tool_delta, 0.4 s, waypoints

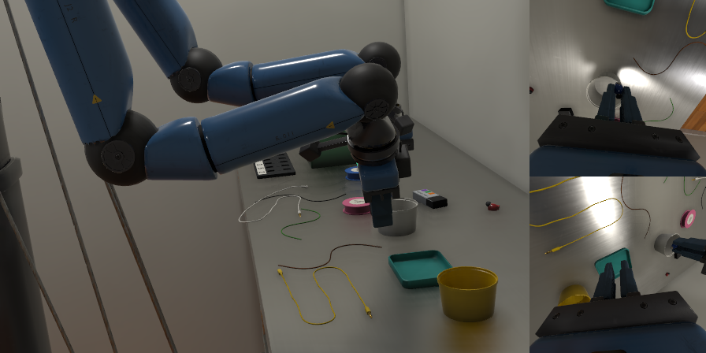R 138 354 1046, 10 88 46, 0 -46 89, 14. L 178 388 1264, 0 100 -2, -100 0 -8, 14. Base. Camera 473, -3 26 97, 100 10 0

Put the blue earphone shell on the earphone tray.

R500502500500500500500 L499500500500500500486 B502415483
